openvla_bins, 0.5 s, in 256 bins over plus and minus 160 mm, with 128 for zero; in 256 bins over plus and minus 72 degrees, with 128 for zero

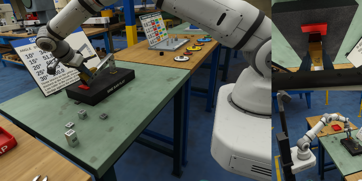R -223 -78 785, 40 47 79, -82 -20 53, 24. Base. Camera 389, -10 -88 -47

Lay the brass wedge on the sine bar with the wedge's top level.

128 129 129 128 128 128 120 128 128 128
